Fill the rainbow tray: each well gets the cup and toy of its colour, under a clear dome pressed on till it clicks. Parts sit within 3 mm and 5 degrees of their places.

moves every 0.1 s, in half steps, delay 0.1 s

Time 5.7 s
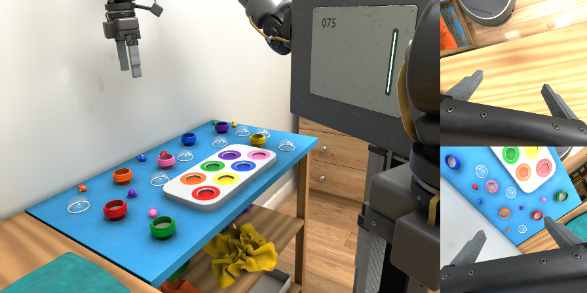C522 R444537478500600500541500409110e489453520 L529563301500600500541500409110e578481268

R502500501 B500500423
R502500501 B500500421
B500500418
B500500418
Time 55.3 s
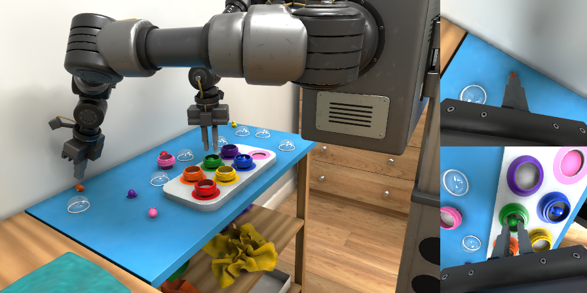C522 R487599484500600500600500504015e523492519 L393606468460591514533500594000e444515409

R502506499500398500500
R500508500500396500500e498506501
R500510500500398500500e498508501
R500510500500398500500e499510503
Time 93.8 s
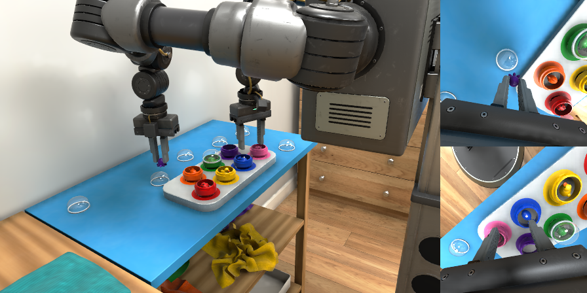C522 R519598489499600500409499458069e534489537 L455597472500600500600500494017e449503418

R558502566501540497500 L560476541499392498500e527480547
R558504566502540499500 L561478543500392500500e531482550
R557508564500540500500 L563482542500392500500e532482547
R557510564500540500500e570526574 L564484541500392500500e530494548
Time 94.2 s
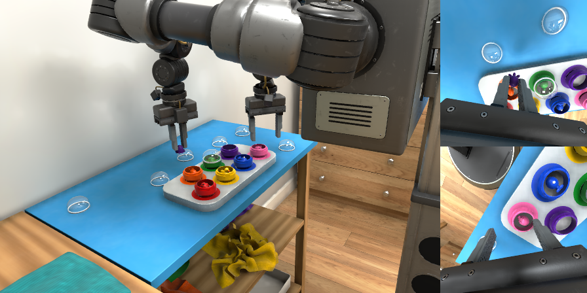C522 R532598503500600500401500486070e546489550 L468592481500600500575500566017e455499427

R557514564500542500500e578542577 L563488542500392500500e534490548
R557516564500542500500e585548574 L563492544499392498500e537498549
R550518559502540499500e580538561 L563496544499390498500e540494550
R544518550502536499500 L565502543500390500500e542506551
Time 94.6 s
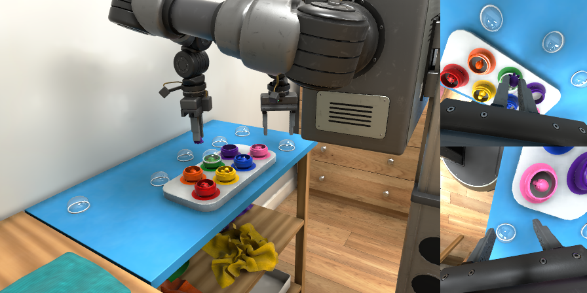C522 R543601517499600499401500517070e563498566 L481590490501600500508500600017e463498438

R531514535502528499500 L563508542500390500500e547504551
R520508520500518500500e535518520 L560514541500392500500e543516547
R509504509e518516512 L551518536500396500500e540526541
L546522530500402500500e536522537
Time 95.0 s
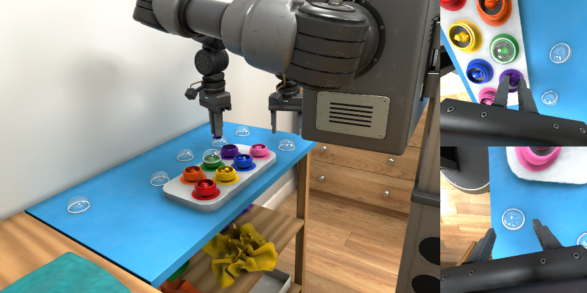C522 R549604523500600500406500534070e571502570 L494592499500600500435500576017e472501448

L531520521500424500500e527516525
L518512512500452500500
L508506503500476500500
L503502501
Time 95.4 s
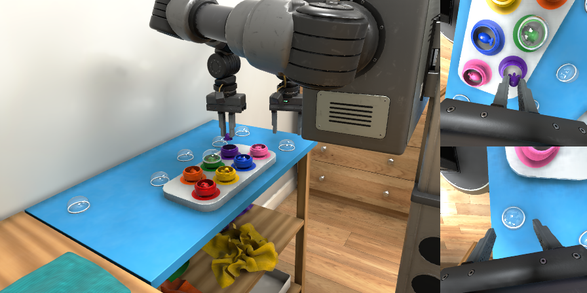C522 R549604523499600500406500534070e571502570 L500595503500600500407500537017e476504452

hold
hold
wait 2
L499500498
hold
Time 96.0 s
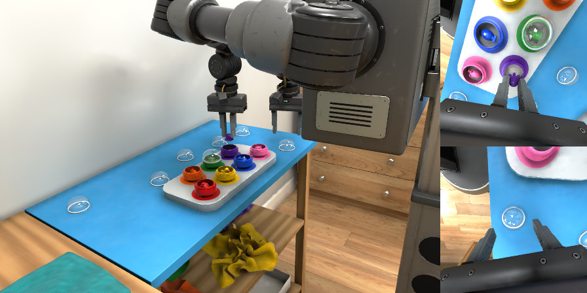C522 R549604523499600500406500534070e571502570 L500596503500600500407500536017e476504452

L499500498
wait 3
R500510500 L500514500
R500524500 L500530500500498500500
R500542500 L500538500
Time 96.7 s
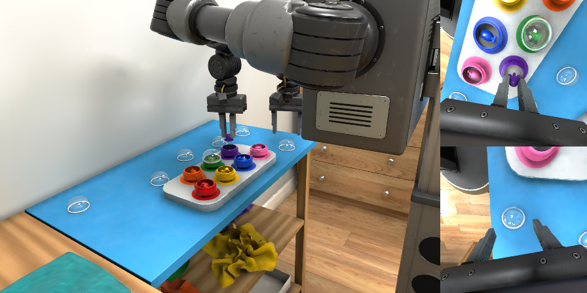C522 R549605523499600500406500534070e570504570 L500598502500600500407500536017e476506452

R498554501e501568506 L500536500
R499548498e503564507 L500524500
R502532499 L499512498
R500516500500500500500
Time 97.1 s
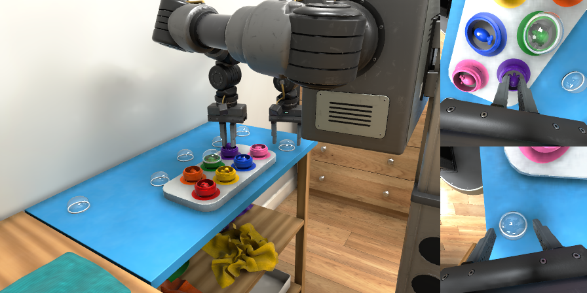C522 R549615523500600500406500534070e571515571 L500604502500600500407500536017e476510452

R502508499500500500481 L499500498502500499506
R499502498
hold
hold
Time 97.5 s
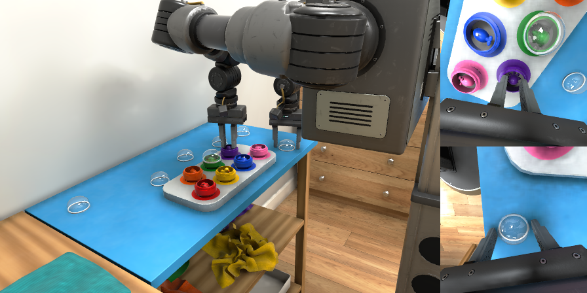C522 R549617523500600500406500534055e571516571 L500604502500600500407500536023e475510452

R500498500 L500496500
R500486500 L500486500
R500474500 L500474500500500500507
R502470499 L500470500
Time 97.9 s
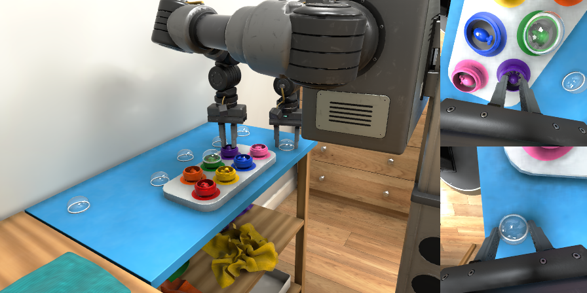C522 R549615523500600500406500534053e571514571 L500602502500600501407500536023e475508452

R502474499 L501474497
R500484500 L502484499
L500492500
hold
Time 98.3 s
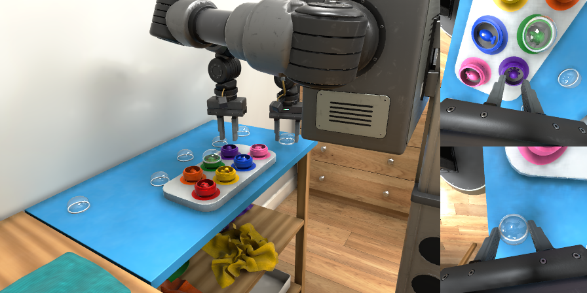C522 R550611523500600500406500534053e571511572 L500598502500600501407500536030e475506451

hold
hold
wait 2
R490492491500518500500 L486496504499516503540
R478484481500538500500 L469492509499536503500
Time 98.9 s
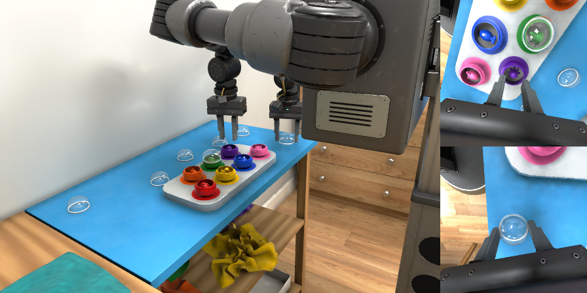C522 R549611523500600500406500535053e571511571 L500598502500600500407500537030e475506451

R460468463500564500500 L441494520500562504500
R443456446499584498500e422454453 L417500526500584504500e513474505
R430448437499596498500e413444438 L400512531498594505500
R427448434502598499500 L395522534499596507500e518514516
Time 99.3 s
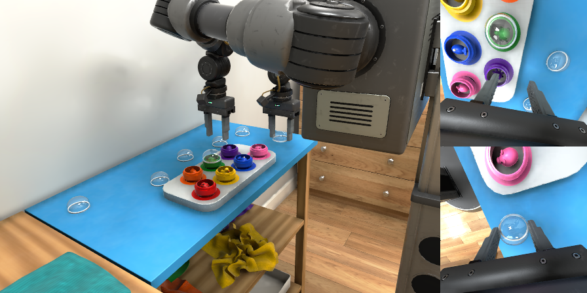C522 R540603515500600500435500576053e556502562 L486597507497600500436498576069e478501453

R430460435500596500500 L404528534497596508500e511544515
R437476442500590500500 L418528528497588508500e514554516
R453490458500570500500 L441522520496568506500e515546515
R471500474500544500500 L464514512497542503500e514534511
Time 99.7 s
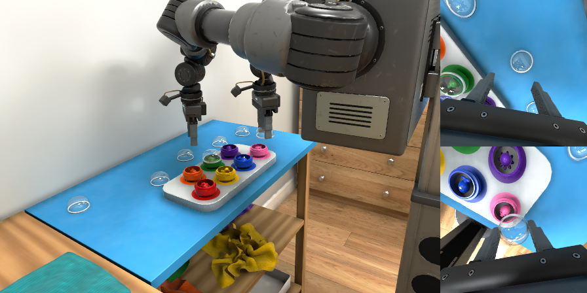C522 R526596502500600500495500600053e543496550 L467602513493600501495499600070e481510456

R488504488498520501500 L485506505499520503500
hold
hold
hold
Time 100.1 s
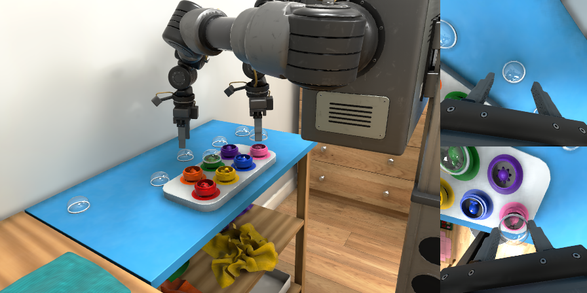C522 R523596500500600500509500600053e542497549 L464604514492600501509500600070e482513457

hold
R500506500 L497512499
R501514502 L496524500
R501528502 L495544502
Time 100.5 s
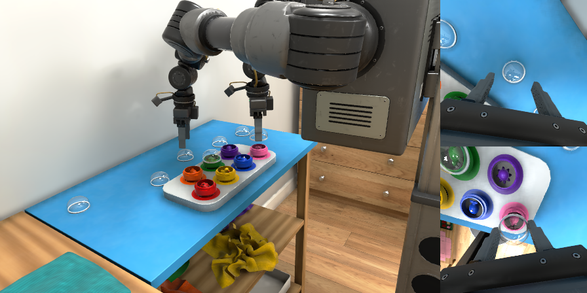C522 R523597500500600500508500600053e542498550 L464605514492600501508500600070e482514457

R500536500 L495556502e517556510
R500532500 L497550499
R500522500 L499534498
R502512499 L500516500
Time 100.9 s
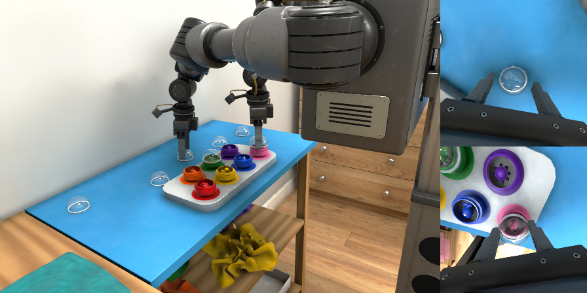C522 R523604500500600499508501600054e540504550 L463615514492600501508500600070e485523458

R502506499501500502510 L500508500500500500480
R500502500501500502508
hold
hold
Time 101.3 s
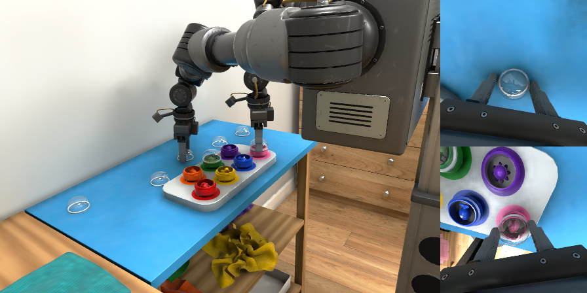C522 R523605500499600500508500600063e540505550 L463617515492600501508500600055e485525458

R500496500 L500498500
R502476499 L501492497
R502456499 L501482493
R500458500 L505470476500504500500
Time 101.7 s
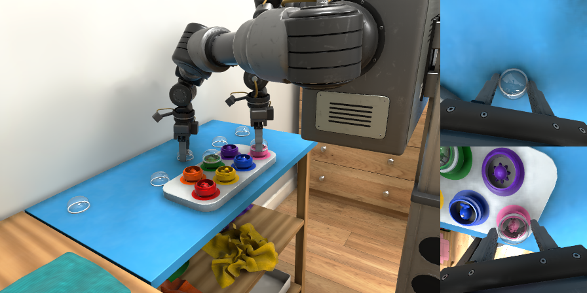C522 R523602500499600500509500600062e541501550 L463616514492600501508500600053e484523458

R499470498502500499460 L510462458500508500500
R499486498501500497460 L511458447500514500500
R499498498499500498460 L513460440500520500500
R500506500500500500468 L515464434500522500500
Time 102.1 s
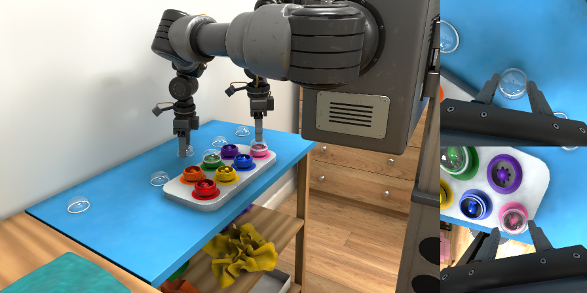C522 R523597500500600500508500600038e542498549 L465608506491600502516500599053e470512447

R501506502 L515468434499520498500
R500506500 L515470434499520498500
R500508500 L516472432499522498500
R500512500 L516476432497522499500
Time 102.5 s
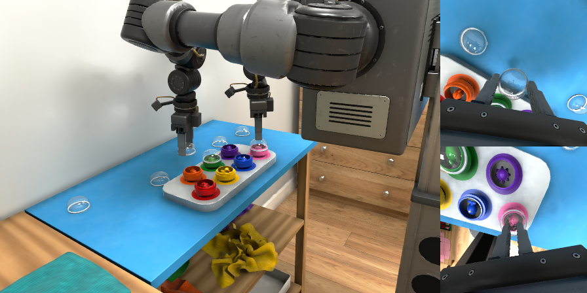C522 R523598500500600500508500600013e541499549 L468601492492600503531499595053e459505435

R500516500 L516478432497522499500
R500520500 L516482432500522500500
R501524502 L515486430500522500500
L511492436499520498500
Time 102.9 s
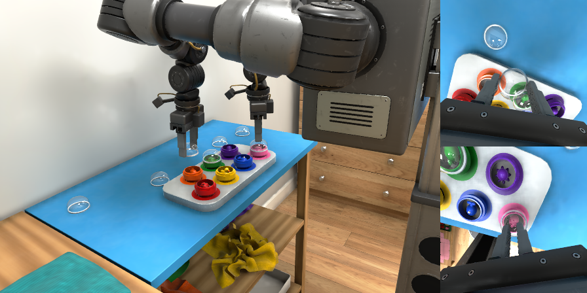C522 R523599500500600501508499600013e541500549 L471597477492600505546500589053e453500424

R503520501 L509498446497520499500e484484463
R503506501 L508502464497514499500
R498488505497502499500 L504502479500508500500
R480468529497508499500 L502500490500504500500
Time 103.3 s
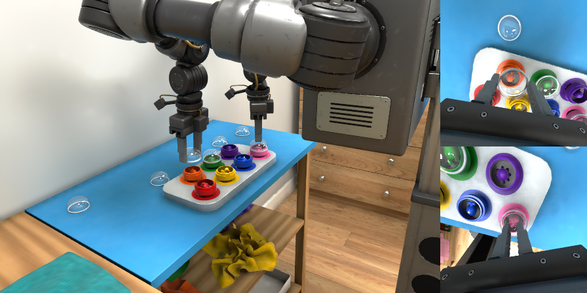C522 R523599500500600500508500600013e542499550 L473596467493600505556500583053e450498418

R458454554500514500500
R439478580500524500500e533480525
R425512597500534500540e520508520
R418536606500538500540e510532517 L498502501
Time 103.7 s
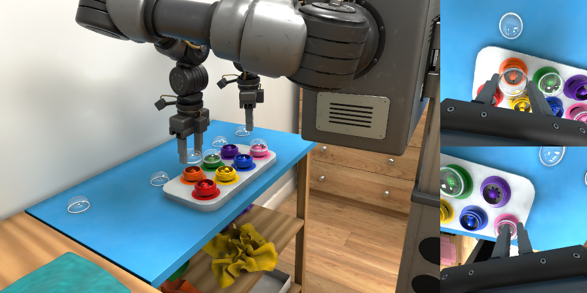C522 R513593513500600500522500598013e548496555 L474596466493600505557500582053e450498418

R418544606500540500540e500536509
R428540595501538502540e492540501
R437532580503536501500e483534492
R455522557503526501500
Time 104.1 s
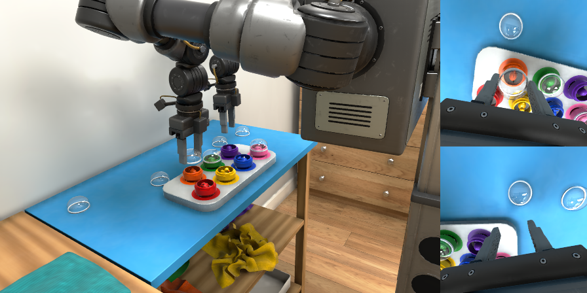C522 R498601534501600499548501588066e546504555 L473596466493600505557500582053e450498418

R471514537503518501500
R487506515
hold
hold
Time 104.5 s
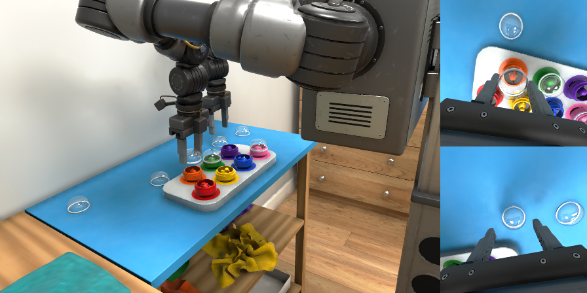C522 R492604540501600500557500582070e545506554 L473596466493600505557500582053e450498418

R500500500
hold
R500506500 L500504500
R500514500 L500510500
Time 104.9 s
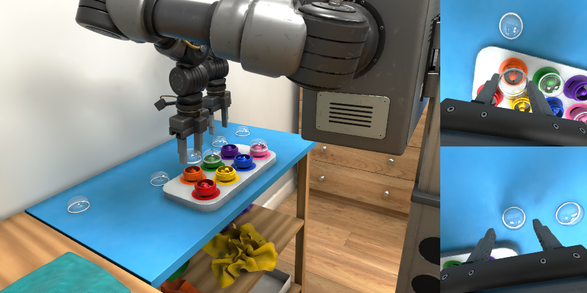C522 R492604540500600500557500582070e545506554 L473596466493600505557500582053e450498418

R500532500 L500522500
R501550502 L500534500
R501556502 L501536502
R501542502 L501526502
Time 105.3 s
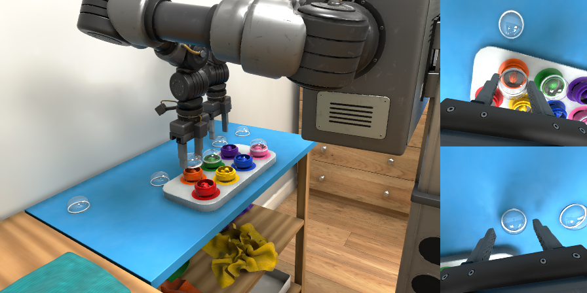C522 R492612541500600500557500582070e543512553 L473602466493600505557500582054e449503419

R499524498 L500516500
R501510497
R502504499500500500480 L499504498500500500510
R500502500 L500502500500500500507
